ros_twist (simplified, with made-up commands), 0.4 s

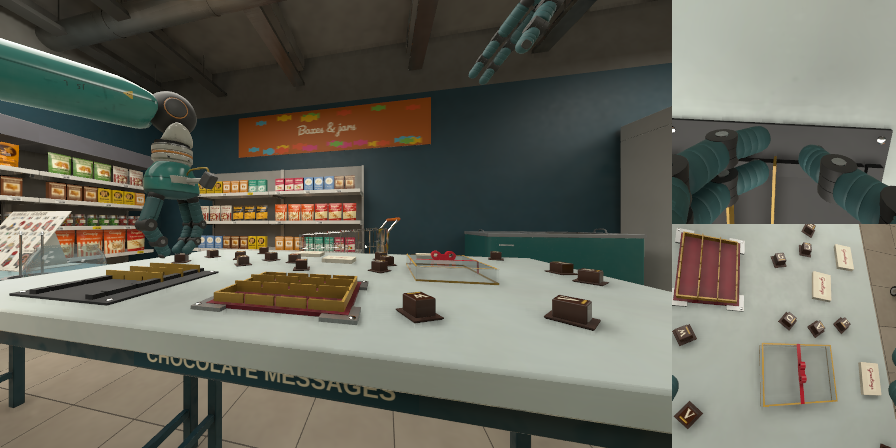R 595 -89 370, 21 58 -79, 93 13 34, 126, tips 0 -75 146, 12 74 147, -12 74 147. L 452 441 71, 1 0 -100, -99 -13 -1, 17, tips 0 18 146, 12 -16 146, -12 -17 146. Base. Head 20 0. Camera 177 31 111, 94 35 0, 35 -94 0

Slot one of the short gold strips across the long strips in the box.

right_twist: {linear: {x: 0.000, y: 0.000, z: 0.000}, angular: {x: 0.00, y: 0.00, z: 0.00}}
right_gripper: {position: 0.126}
right_thumb: {thumb_x: 0.000, thumb_y: 0.000, thumb_z: 0.000}
right_index: {index_x: 0.000, index_y: 0.000, index_z: 0.000}
right_middle: {middle_x: 0.000, middle_y: 0.000, middle_z: 0.000}
left_twist: {linear: {x: -0.011, y: 0.175, z: -0.019}, angular: {x: 0.00, y: 0.03, z: 0.00}}
left_gripper: {position: 0.017}
left_thumb: {thumb_x: 0.000, thumb_y: 0.000, thumb_z: 0.000}
left_index: {index_x: 0.000, index_y: 0.000, index_z: 0.000}
left_middle: {middle_x: 0.000, middle_y: 0.000, middle_z: 0.000}
cmd_vel: {linear: {x: 0.000, y: 0.000}, angular: {z: 0.000}}
head: {pan: 0.00, tilt: 0.00}
